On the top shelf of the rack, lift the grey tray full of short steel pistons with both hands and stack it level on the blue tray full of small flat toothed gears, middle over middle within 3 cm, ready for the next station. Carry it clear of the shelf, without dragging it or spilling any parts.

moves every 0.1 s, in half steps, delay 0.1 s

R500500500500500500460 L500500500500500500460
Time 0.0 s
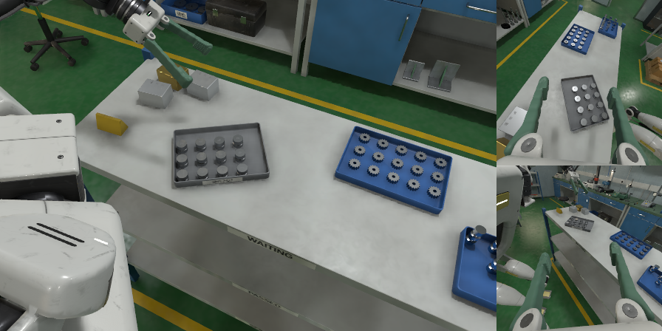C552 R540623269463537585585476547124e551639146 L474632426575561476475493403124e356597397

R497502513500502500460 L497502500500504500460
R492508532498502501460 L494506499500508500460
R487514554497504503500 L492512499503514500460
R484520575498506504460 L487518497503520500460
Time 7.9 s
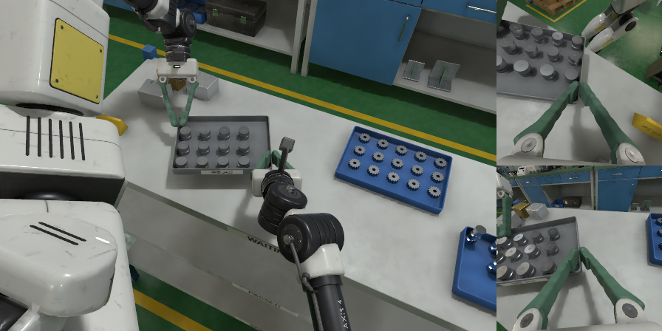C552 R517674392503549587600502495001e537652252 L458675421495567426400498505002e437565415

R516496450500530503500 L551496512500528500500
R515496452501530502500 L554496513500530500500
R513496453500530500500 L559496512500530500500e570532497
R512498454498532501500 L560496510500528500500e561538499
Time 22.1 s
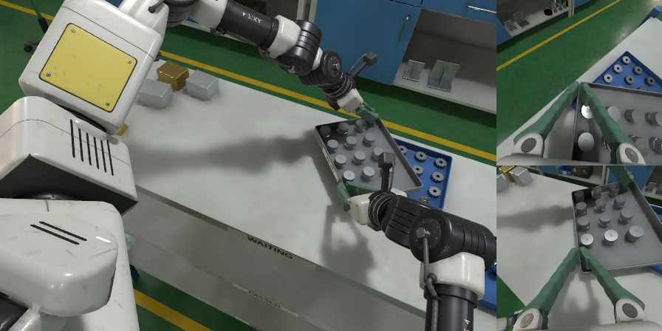C552 R560675371485567573598501520001e552629244 L590675427567573513519500402002e470582411

R556494511500518500500 L594490495502516496500e564546477
R549498509502516499500 L580494497502514496500e561542474
R541502506503514500500 L566498495502512496500e553536473
R527506504 L546502496503508497500e538532480
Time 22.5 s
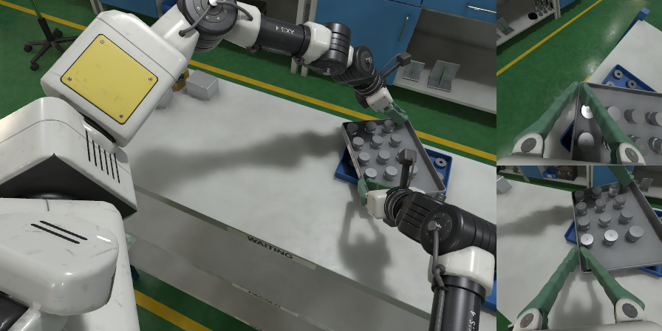C552 R571677374493567574600501509001e550627247 L607676426568573505508499400002e484592405

R514508501500506500500 L530504499e521528491
R504508499 L511506501502502496500e507520499
R499508498 L501506502
R499504498 L500500503
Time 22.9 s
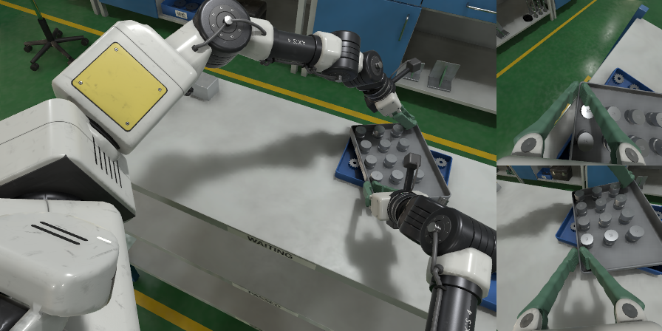C552 R574680375495567574600501506001e549628248 L611679426569572504506500400002e487596403

R497502497 L500500500500500497500
hold
R499500496 L500498500500500497500
R499500496500500500500
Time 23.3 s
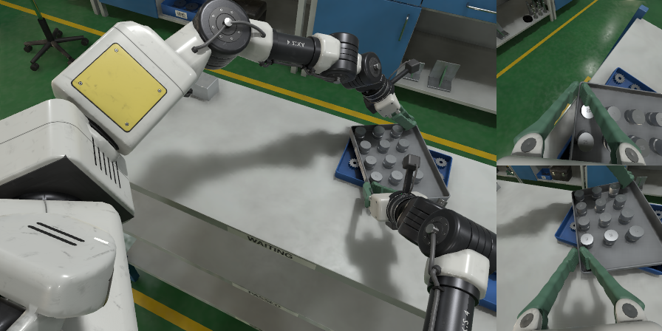C552 R573680375495567574600501506001e549628249 L611680426570571504506500400002e487597403

hold
hold
R497504497500500500520 L501502502502500499520
R499506498 L501504502
R497504497
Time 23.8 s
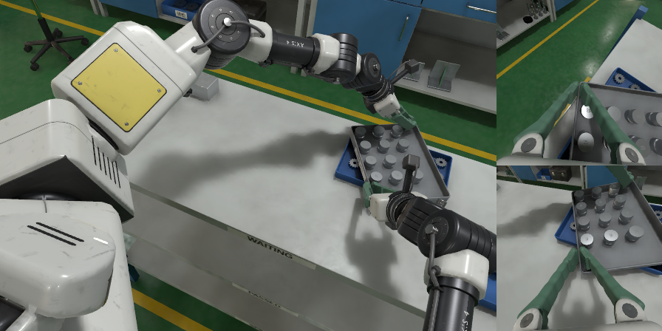C552 R573681374495567574600500506005e549628249 L611680426570571504506501400002e487597403

L501502502
R504502499 L500500500
R504500499 L497496500
R503490495 L494490499
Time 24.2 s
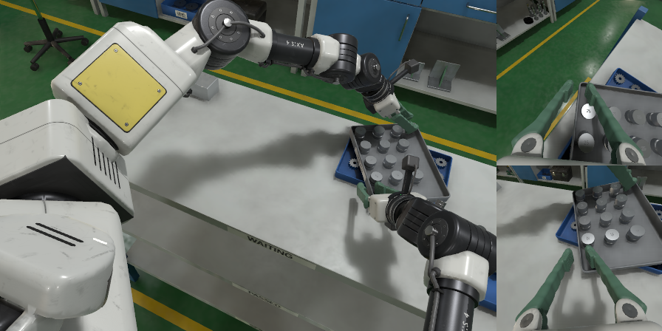C552 R573680374495567574600500506026e549628248 L611679426571571505506501400026e487597404

R502478490 L492478499
R500458484 L485458497
R501440479500500500540 L479442496498500501540
R501424473500500500540 L475426497498500501540
